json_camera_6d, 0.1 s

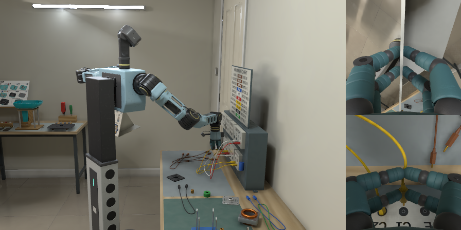R 270 229 1947, 3 98 20, -4 -20 98, 0, tips 19 -5 108, 19 7 109, -19 10 108, -19 -10 108. L -435 -136 2327, -21 98 5, 77 13 62, 0, tips 19 4 129, 19 -9 129, -19 -9 130, -19 3 129. Base. Camera 713, 1 -98 -21
{"right": {"position": [0.270, 0.229, 1.947], "rotation": [-0.999, 0.042, -0.031, -0.039, -0.203, 0.978], "gripper": 0.000, "thumb": [0.019, -0.005, 0.108], "index": [0.019, 0.007, 0.109], "middle": [-0.019, 0.010, 0.108], "ring": [-0.019, -0.010, 0.108]}, "left": {"position": [-0.435, -0.136, 2.327], "rotation": [-0.599, -0.168, 0.783, 0.773, 0.133, 0.620], "gripper": 0.000, "thumb": [0.019, 0.004, 0.129], "index": [0.019, -0.009, 0.129], "middle": [-0.019, -0.009, 0.130], "ring": [-0.019, 0.003, 0.129]}, "base": [0.000, 0.000, 0.000]}

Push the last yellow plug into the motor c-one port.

{"right": {"position": [0.271, 0.228, 1.947], "rotation": [-0.998, 0.049, -0.030, -0.039, -0.205, 0.978], "gripper": 0.000, "thumb": [0.019, 0.000, 0.104], "index": [0.019, -0.003, 0.102], "middle": [-0.019, 0.002, 0.103], "ring": [-0.019, -0.002, 0.103]}, "left": {"position": [-0.435, -0.137, 2.327], "rotation": [-0.599, -0.171, 0.782, 0.773, 0.132, 0.621], "gripper": 0.000, "thumb": [0.019, -0.014, 0.118], "index": [0.020, 0.023, 0.105], "middle": [-0.018, 0.029, 0.097], "ring": [-0.018, -0.031, 0.102]}, "base": [0.000, 0.000, 0.000]}
